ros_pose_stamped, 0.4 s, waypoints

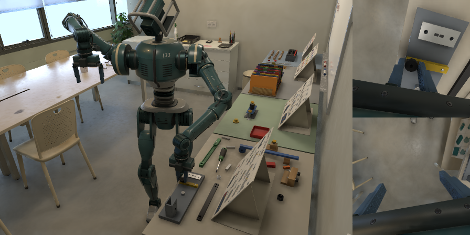R 389 -253 485, 0 0 -100, 0 100 0, 110. L 516 196 48, -1 -1 -100, 23 97 -1, 28. Base. Camera 1547 382 925, -87 -17 -46, -18 98 -3
right_pose: {position: {x: 0.3895, y: -0.2535, z: 0.4849}, orientation: {x: 0.000, y: -1.000, z: 0.000, w: 0.000}}
right_gripper: {position: 0.1100}
left_pose: {position: {x: 0.5157, y: 0.1955, z: 0.0481}, orientation: {x: -0.118, y: -0.993, z: 0.005, w: 0.003}}
left_gripper: {position: 0.0276}
base: {forward: 0.0000, left: 0.0000, turn_left: 0.000}

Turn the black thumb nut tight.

right_pose: {position: {x: 0.3895, y: -0.2533, z: 0.4850}, orientation: {x: 0.000, y: -1.000, z: 0.000, w: 0.000}}
left_pose: {position: {x: 0.5153, y: 0.1963, z: 0.0480}, orientation: {x: -0.150, y: -0.989, z: 0.005, w: 0.003}}
left_gripper: {position: 0.0353}
base: {forward: 0.0000, left: -0.0001, turn_left: 0.000}
